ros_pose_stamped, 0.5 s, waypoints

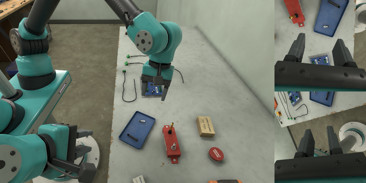R 475 -281 211, 34 63 -70, 2 -75 -66, 30. L 652 -73 195, -6 -25 -97, -97 25 0, 60. Camera 623 -451 565, -6 71 -70, 100 10 2
right_pose: {position: {x: 0.4754, y: -0.2810, z: 0.2112}, orientation: {x: -0.920, y: 0.054, z: -0.166, w: 0.352}}
right_gripper: {position: 0.0296}
left_pose: {position: {x: 0.6523, y: -0.0733, z: 0.1953}, orientation: {x: 0.609, y: -0.783, z: 0.079, w: 0.103}}
left_gripper: {position: 0.0597}

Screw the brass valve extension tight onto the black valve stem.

finished: true
